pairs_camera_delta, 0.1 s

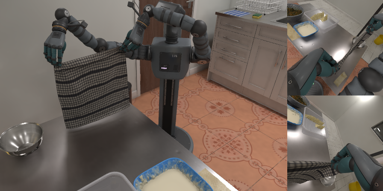R -371 -141 1005, -14 92 38, 6 39 -92, 0, tips 14 39 125, 19 51 126, 4 51 126, -12 47 122, -28 50 109. L -108 -248 1167, -68 49 54, -6 -78 62, 0, tips 13 -44 124, 17 -56 127, 4 -53 127, -13 -47 122, -28 -49 109. Camera 832, -1 -84 -55

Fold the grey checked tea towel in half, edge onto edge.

R: position x=-8 y=-27 z=-6 rotation rx=-2.7 ry=+0.0 rz=+2.8 thumb thumb_x=+4 thumb_y=+26 thumb_z=-11 index index_x=+0 index_y=-15 index_z=-6 middle middle_x=+1 middle_y=-8 middle_z=-4 ring ring_x=+0 ring_y=+0 ring_z=+0 little little_x=+0 little_y=+0 little_z=+0 | L: position x=-7 y=-26 z=-7 rotation rx=-0.4 ry=-0.5 rz=+3.6 thumb thumb_x=+5 thumb_y=-23 thumb_z=-10 index index_x=+2 index_y=+20 index_z=-8 middle middle_x=+1 middle_y=+9 middle_z=-5 ring ring_x=+0 ring_y=+0 ring_z=+0 little little_x=+0 little_y=+0 little_z=+0
